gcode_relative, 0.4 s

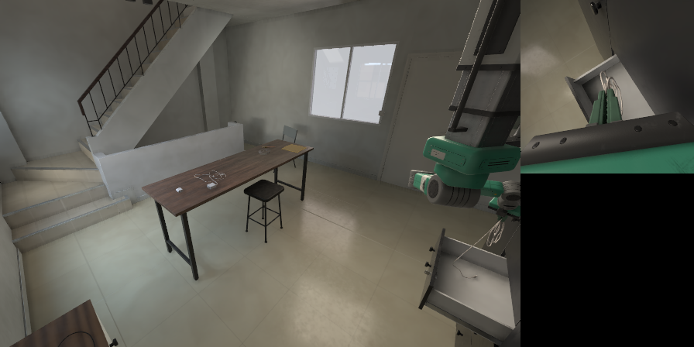R 573 120 1156, 47 15 -87, 31 -95 0, 3. Base. Camera -811 -559 1864, 15 89 -43, 98 -18 -1

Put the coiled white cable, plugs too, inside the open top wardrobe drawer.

G91 G1 X-30.3 Y-22.6 Z-89.3 A0.1 B0.8 C0.5 S0.6
